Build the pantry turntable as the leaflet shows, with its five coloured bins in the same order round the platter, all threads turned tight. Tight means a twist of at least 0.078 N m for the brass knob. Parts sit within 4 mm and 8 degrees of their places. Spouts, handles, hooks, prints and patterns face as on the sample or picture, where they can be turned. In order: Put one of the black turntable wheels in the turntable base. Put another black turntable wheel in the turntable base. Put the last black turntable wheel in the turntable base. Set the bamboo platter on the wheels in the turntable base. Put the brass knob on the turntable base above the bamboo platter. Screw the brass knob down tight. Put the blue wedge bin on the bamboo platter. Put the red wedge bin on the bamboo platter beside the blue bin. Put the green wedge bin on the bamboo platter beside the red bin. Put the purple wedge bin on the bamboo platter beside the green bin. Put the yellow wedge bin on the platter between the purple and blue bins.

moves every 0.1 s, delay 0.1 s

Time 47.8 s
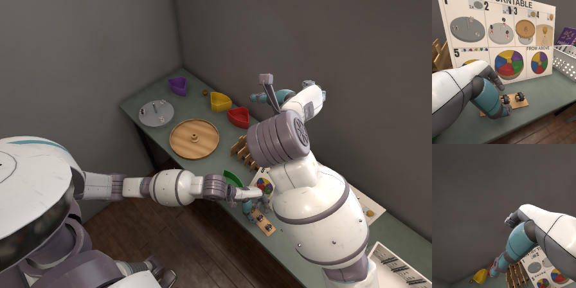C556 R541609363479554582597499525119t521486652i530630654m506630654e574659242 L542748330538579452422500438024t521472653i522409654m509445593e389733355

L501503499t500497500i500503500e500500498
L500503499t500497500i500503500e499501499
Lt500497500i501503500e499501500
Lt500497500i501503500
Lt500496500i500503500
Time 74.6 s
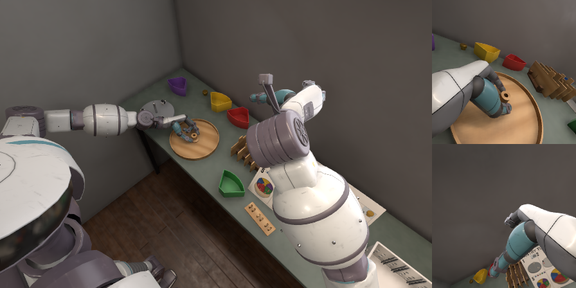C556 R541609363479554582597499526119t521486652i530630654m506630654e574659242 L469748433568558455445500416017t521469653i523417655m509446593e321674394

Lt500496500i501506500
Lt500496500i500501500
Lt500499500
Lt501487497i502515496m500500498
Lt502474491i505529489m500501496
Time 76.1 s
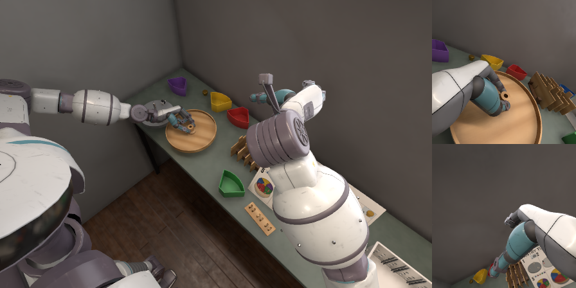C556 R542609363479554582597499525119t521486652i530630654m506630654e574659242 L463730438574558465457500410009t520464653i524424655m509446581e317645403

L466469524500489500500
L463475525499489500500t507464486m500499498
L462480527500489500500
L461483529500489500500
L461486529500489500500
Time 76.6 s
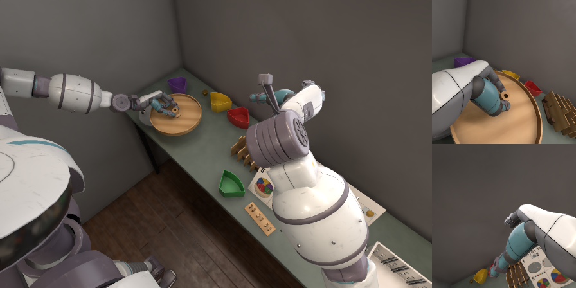C556 R541609363479554582597499526119t521486652i530630654m506630654e574659242 L443717453580557481477500403010t521464653i524424655m509444578e310622399

L460489529500489500500
L459493529500489500500
L459496530500489500500
L460500529500489500500
L465504525500490501500
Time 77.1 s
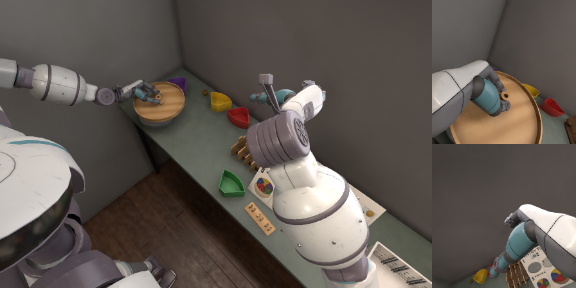C556 R541609363479554582597499526119t521486652i530630654m506630654e574659242 L421714470582557498498500400010t521464653i524424655m509444578e307610396

L475509518500492501500
L485509511500494500500
L494506504
hold
hold
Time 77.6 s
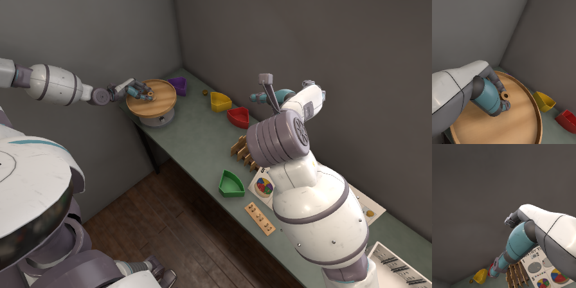C556 R541609363479554582597499526119t521486652i530630654m506630654e574659242 L414717476582557505506499400010t521464653i524424655m509444578e307610396

hold
hold
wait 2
L501503499499500501500
L501508499497500501500
L501510500
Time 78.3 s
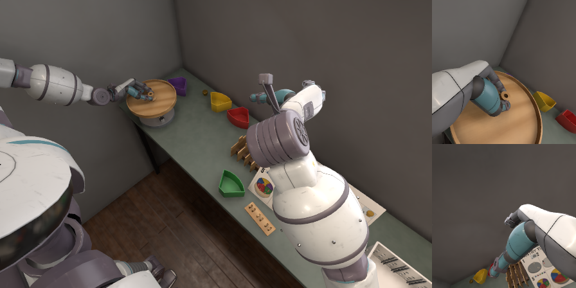C556 R541609363479554582597499526119t521486652i530630654m506630654e574659242 L414719475581558504506498400010t521464653i524424655m509444578e307611396

L500509500
L500508500
L500508500
L500505499
Lt507463485i507536484
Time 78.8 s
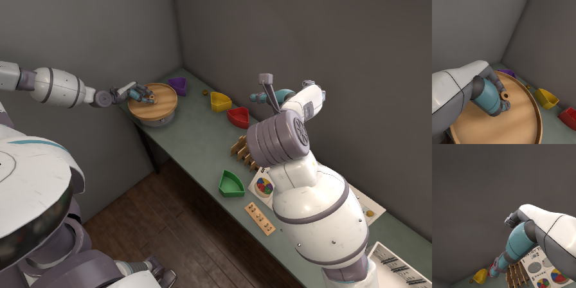C556 R541609363479554582597499526119t521486652i530630654m506630654e574659242 L414724475581558503506497400010t521464653i524424655m509444578e308615397

hold
hold
L499506500
L499513500
L500518500
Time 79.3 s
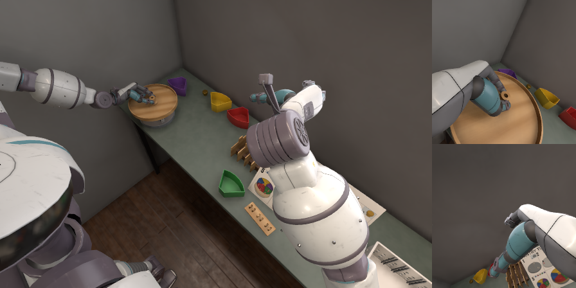C556 R542609363479554582597499526119t521486652i530630654m506630654e574659242 L414726475581558503506497400009t521464653i524424655m509444578e308618398

L500518500
L500515499
L500510500t505472491i505528489
L501506500t502490498i502510498
L500504500t500501500i500499500
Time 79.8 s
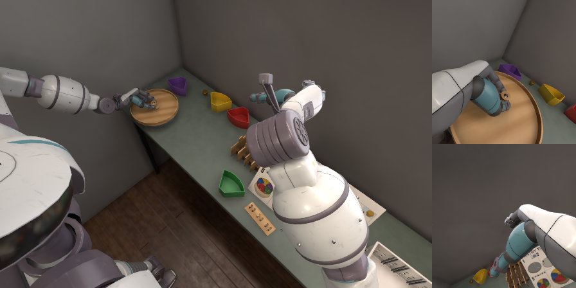C556 R541609363479554582597499526119t521486652i530630654m506630654e574659242 L414734475581558503506497400010t521464653i524423655m509444578e309624399

hold
L500501500
Lt501500500i500500499
Lt501502500i500498500
Lt501506500i499493500m500501504
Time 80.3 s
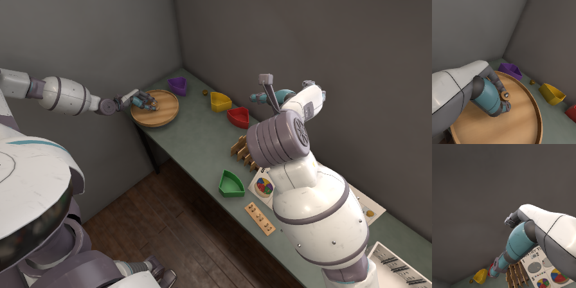C556 R542609363479554582597499526119t521486652i530630654m506630654e574659242 L414735475581558503506497400014t521467653i523421655m509444578e309624399

Lt500509500i498488500m500502508
Lt500509500i498488500m500502509
Lm500501509
Lm500499506
Lm500499504
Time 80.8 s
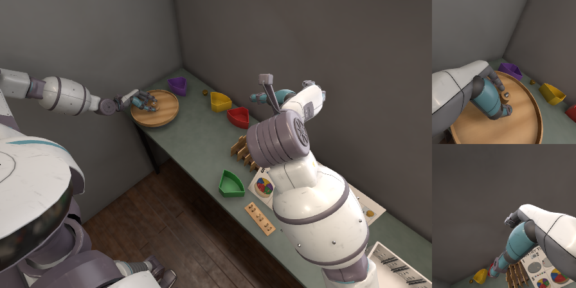C556 R542609363479554582597499526119t521486652i530630654m506630654e574659242 L414735475581558503506497400029t521477653i522407655m509447589e309624399

L500496500m500499502
L500485500
L500475500m500500501
L500472499
L500478499
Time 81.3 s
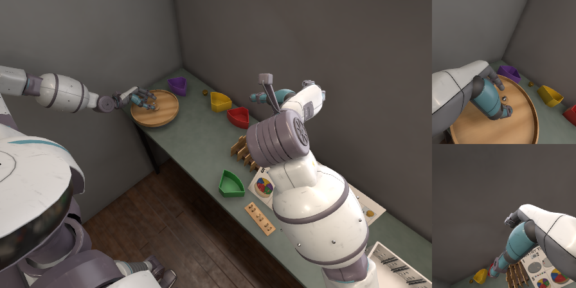C556 R541609363479554582597499526119t521486652i530630654m506630654e574659242 L414728475581558503506497400031t521477653i521407655m509446592e308617398

L500488500
hold
hold
hold
Li500499500
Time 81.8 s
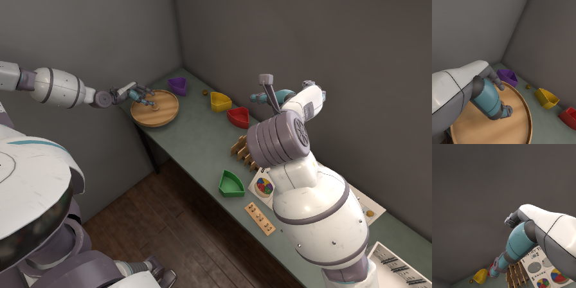C556 R541609363479554582597499526119t521486652i530630654m506630654e574659242 L414723475581558503506497400031t521477653i521407655m509446593e308615397

Lt500505501i501493501m499499507
Lt500517502i504481502m498493530
Lt500526501i508473501m498464554
Lt500529498i508476499m500438551
Lt500520497i508483497m502438529
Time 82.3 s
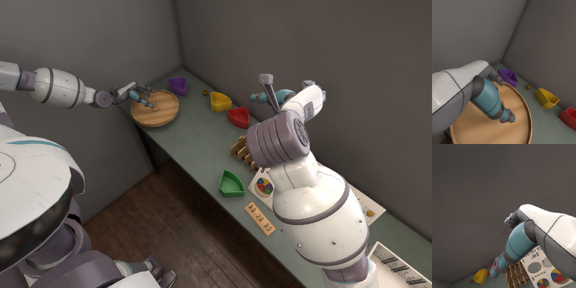C556 R541609363479554582597499526119t521486652i530630654m506630654e574659242 L414723475581558503506497400086t521503655i529379656m506414647e308615397

Lm503458507
Lm501480500
hold
Lm500497500
hold
